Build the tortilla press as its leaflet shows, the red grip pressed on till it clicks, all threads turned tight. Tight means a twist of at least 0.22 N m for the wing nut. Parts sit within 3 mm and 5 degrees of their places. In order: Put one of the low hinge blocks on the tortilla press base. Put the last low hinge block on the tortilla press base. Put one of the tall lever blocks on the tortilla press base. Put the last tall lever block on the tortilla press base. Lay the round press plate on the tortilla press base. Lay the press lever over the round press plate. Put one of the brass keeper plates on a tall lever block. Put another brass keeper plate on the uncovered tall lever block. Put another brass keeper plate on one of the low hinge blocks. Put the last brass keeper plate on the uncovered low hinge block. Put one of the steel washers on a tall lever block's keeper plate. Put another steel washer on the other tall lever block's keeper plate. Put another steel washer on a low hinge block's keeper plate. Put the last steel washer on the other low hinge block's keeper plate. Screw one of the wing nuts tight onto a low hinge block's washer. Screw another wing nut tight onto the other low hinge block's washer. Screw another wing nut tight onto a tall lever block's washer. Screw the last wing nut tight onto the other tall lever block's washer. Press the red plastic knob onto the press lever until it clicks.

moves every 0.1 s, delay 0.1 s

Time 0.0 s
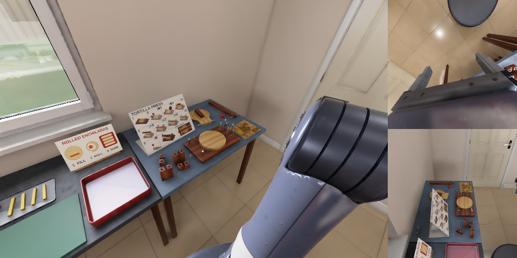C538 R596611345500600500403500476110e543529284

hold
B501499500
B505495500
B510489500
B515484500
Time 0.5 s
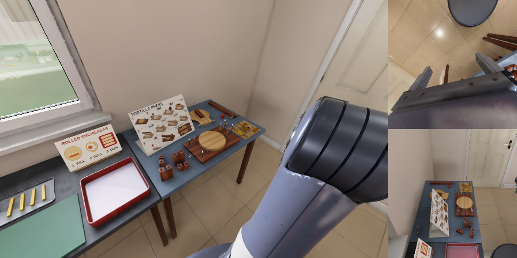C538 R597610345501600500403501476110e543529284

B520479500
B524474500
B528470500
B532466500
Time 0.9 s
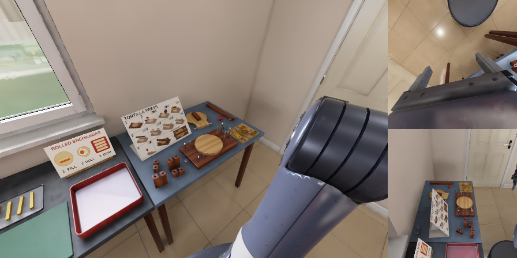C538 R597611345500600500403500476110e542529283

B536461500
B539458500
B541455500
B544453500
